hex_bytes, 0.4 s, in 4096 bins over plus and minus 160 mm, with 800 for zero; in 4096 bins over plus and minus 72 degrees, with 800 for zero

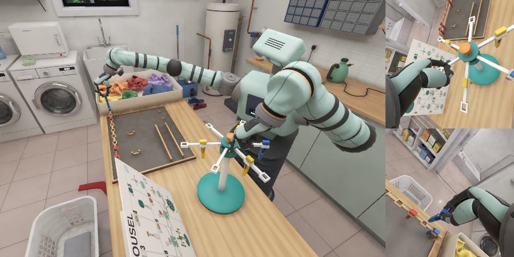R -440 437 851, 0 100 -1, -92 0 -40, 7, tips 13 29 105, 17 50 105, 4 48 106. L 162 340 351, 30 95 -6, 93 -31 -18, 0, tips 28 -65 79, 24 -92 102, 4 -34 54. Base. Camera 647, 1 60 80, 100 -2 0

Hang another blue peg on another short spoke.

BE75AF5337AE80B7E6FFF800800800800800800800800800805807802800800800FFF800800800800800800800800800800800800
